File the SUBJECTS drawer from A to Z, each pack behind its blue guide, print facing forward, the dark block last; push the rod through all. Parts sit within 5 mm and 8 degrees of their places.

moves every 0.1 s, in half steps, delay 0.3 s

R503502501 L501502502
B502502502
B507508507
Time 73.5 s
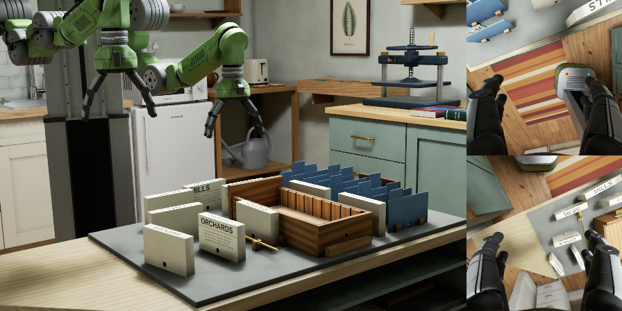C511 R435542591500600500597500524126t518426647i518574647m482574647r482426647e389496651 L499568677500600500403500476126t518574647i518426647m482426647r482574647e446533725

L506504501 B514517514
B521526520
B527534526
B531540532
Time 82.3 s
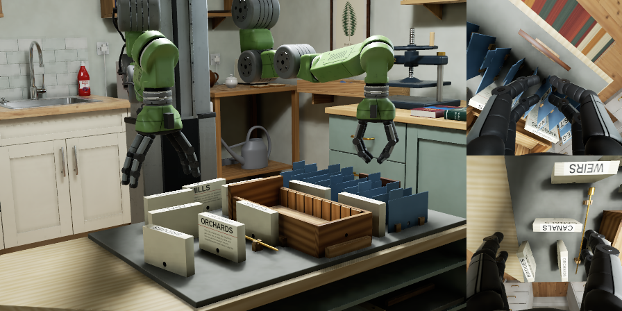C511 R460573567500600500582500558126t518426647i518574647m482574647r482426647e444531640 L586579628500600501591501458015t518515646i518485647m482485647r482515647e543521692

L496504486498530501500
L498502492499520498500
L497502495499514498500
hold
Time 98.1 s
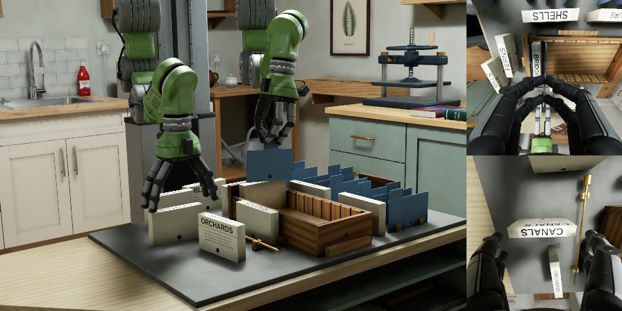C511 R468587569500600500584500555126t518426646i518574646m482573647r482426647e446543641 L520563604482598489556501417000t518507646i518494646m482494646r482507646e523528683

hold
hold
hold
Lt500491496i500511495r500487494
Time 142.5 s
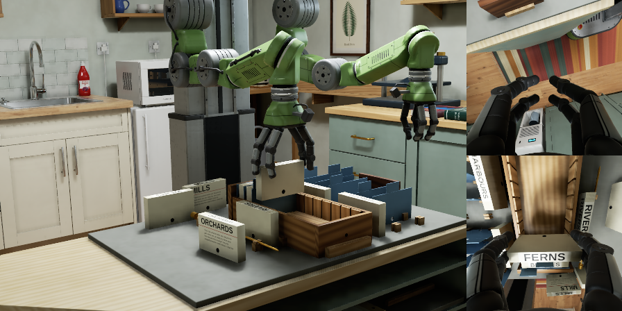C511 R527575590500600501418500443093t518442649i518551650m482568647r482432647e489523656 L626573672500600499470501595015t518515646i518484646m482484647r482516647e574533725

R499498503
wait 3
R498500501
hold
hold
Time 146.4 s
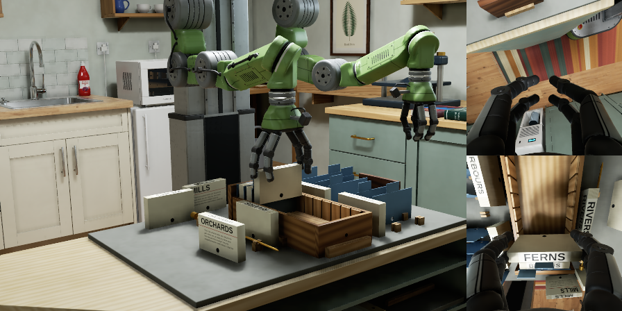C511 R526578591500600499418500443093t518442649i518551650m482568647r482432647e488524659 L626573672500600499470501595015t518515646i518484646m482484647r482516647e575534725

hold
hold
hold
hold
hold
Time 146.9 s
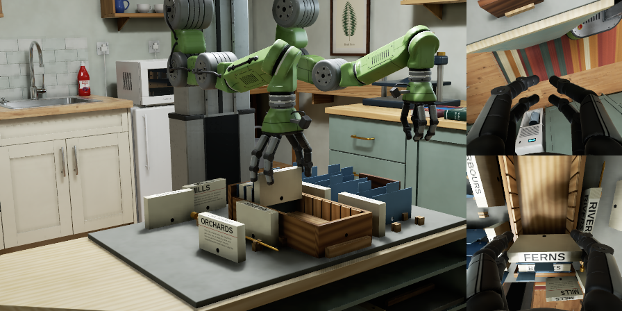C511 R526579591500600499418500443093t518442649i518551650m482568647r482432647e488525659 L626573672500600499470501595015t518515646i518484646m482484647r482516647e574534725

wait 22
R498506501 L498502501500502500500
R499512503 L494502499500506500500
R499520503 L488502496500514500500
R499530503 L480502491500526500500
R499534503 L469506484500542500500
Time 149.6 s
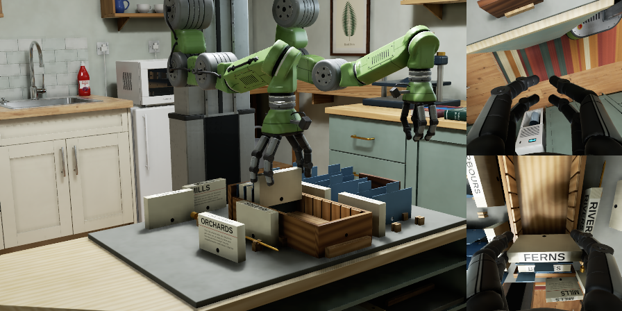C511 R526580591500600499418500443093t518442649i518551650m482568647r482432647e488525659 L626573671500600499472500596015t518515646i518484646m482484647r482516647e574534725

R498530501 L459508479499558498500
R498520501t500496500i500506500m500489503r500511503 L446508470497578499500
R499510503t500489499i500515499m500499502r500501502 L437508463498592501500
Rt500485498i500521497m500505500r500495500 L431510460500600500500
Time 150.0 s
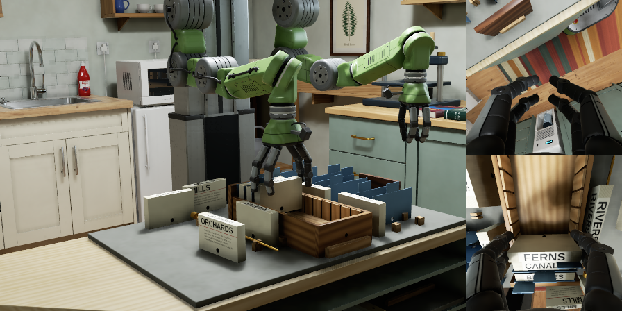C511 R526587591500600500418500443093t518442649i518551650m482568647r482432647e488528659 L620574668500600499502501600015t518515646i518484646m482484647r482516647e571534725

Ri500517496m500505499r500495499 L427512458500608500500
R498502501t500495498m500504499r500495499 L423512456498612501500
Rr500498499 L423514456499610503500
Rm500501500r500499500 L424512457498610501500
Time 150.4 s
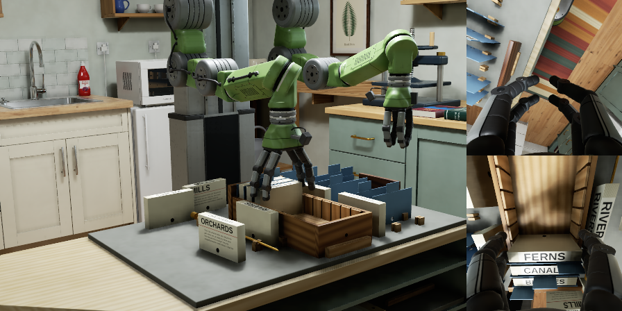C511 R526588591500600499418500443123t518429648i518568649m482572647r482429647e488529659 L607576660500600499561501579015t518515646i518484646m482484647r482516647e567533724

L426510456498610501500
R499496503m500499500 L427512458498608501500
R499490503 L431510460498602501500
R494474501500502500500 L439510465499592503500
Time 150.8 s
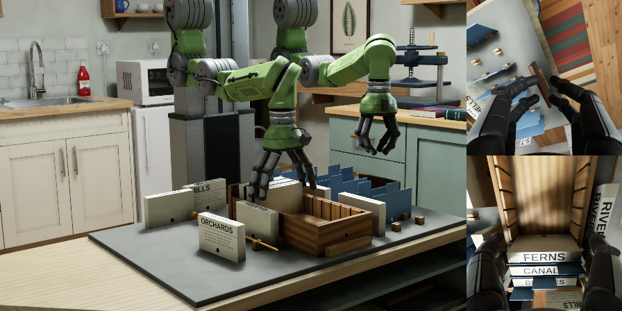C511 R526588591500600499418500443126t518426646i518574646m482575646r482425646e488529659 L589579649498600501600502497015t518515646i518484646m482484647r482516647e562530719

R485458502 L446508470501578502500
R465450500500508500500 L459506479498560501500
R441454499500512500500 L470504486498544501500
R411468496500518500500e466506507 L483504492498526501500e496484490
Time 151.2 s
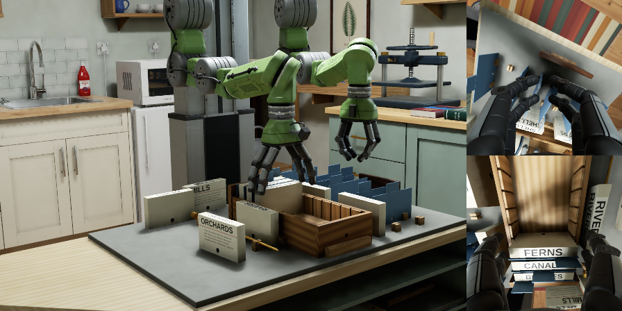C511 R525584591500600499418500443126t518426646i518574646m482574646r482425646e488528659 L577580641498600502579503439015t518515646i518484646m482484647r482516647e559528715

R386484495501524502500e460518508 L491502496498514501500e499484494
R369494494501528502500e456514508
R359496493501530502500e455512507 Le502498499
R357496492501530502500
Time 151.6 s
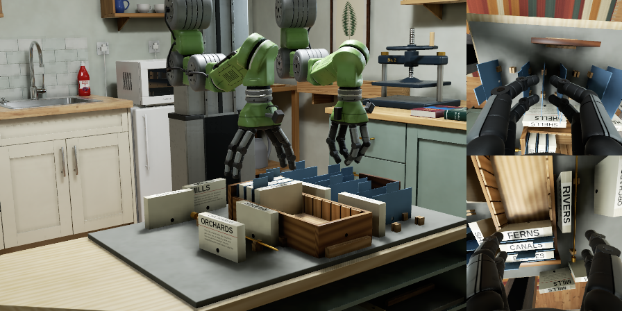C511 R510575590501600499412500452126t518426646i518574646m482574646r482425646e482526661 L571581638498600502558503419015t518515646i518484646m482484647r482516647e557526712

R357496492501530502500
R360496495501530502500
R368498495501528502500
R387498497499524503500
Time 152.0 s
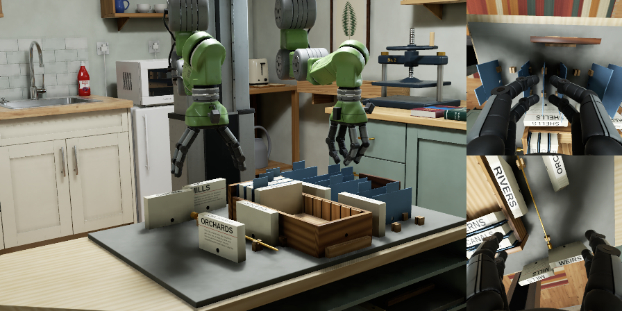C511 R480574588501600499404500473126t518426646i518574646m482574646r482425646e473529664 L571581638498600502557503418015t518515646i518484646m482484647r482516647e557525712

R412498498499518503500
R442498498499512503500
R469500500
R487500501500504500500
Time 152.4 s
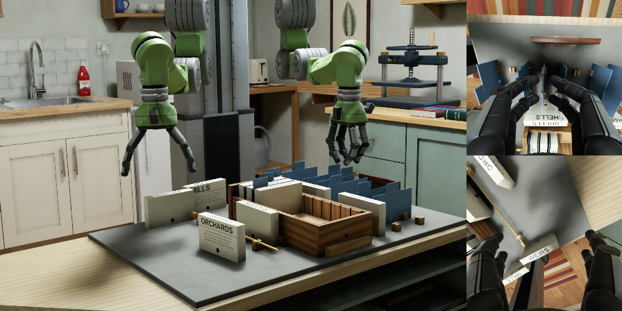C511 R452573587500600500400500493126t518426646i518574646m482574646r482425646e463528662 L571581638498600502557503418015t518515646i518484646m482484647r482516647e557525712

R497500502500502500500
hold
hold
hold
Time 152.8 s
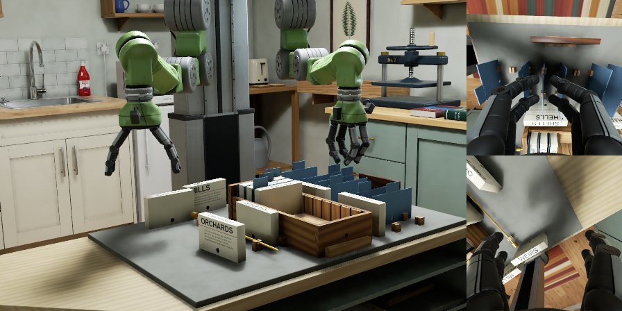C511 R447573586500600500400500496126t518426646i518574646m482574646r482425646e462527661 L571581638498600502558503418015t518515646i518484646m482484647r482516647e557525712

hold
R502502503
R503502505 L502500503
hold
L500502504
hold
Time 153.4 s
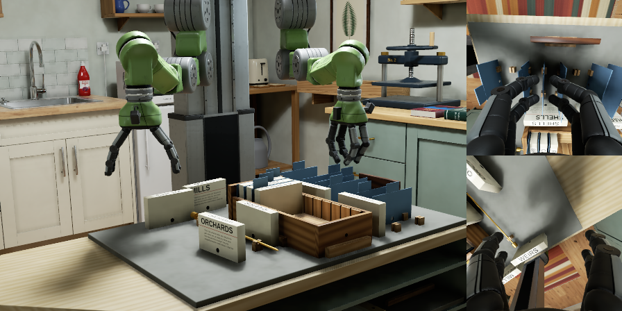C511 R447573586500600500400500496126t518426646i518574646m482574646r482425646e462527661 L571581638498600502557503418015t518515646i518484646m482484647r482516647e557525712

hold
L500502504499500498500
L500504507498502497500
L500512507
